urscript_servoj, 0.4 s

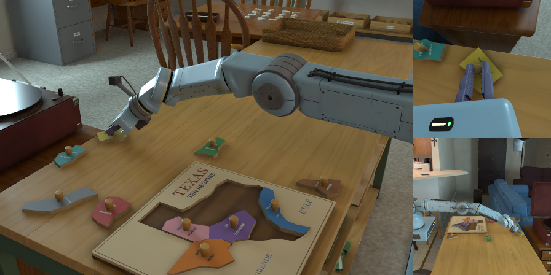R joints 6 84 -11 27 52 38 104, 916 -57 27, 73 27 -63, 34 -94 0, 14. Torso joints 517. Base. Camera 205 698 530, 44 -77 -47, -87 -49 0
servoj([0.1098, 1.4738, -0.1953, 0.4771, 0.9100, 0.6565, 1.8131])
rq_move(204)
set_torso([0.517])
set_base([0.000, 0.000, 0.0000])

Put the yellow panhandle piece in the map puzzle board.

servoj([0.1066, 1.4166, -0.1843, 0.5427, 0.9120, 0.6564, 1.7928])
rq_move(255)
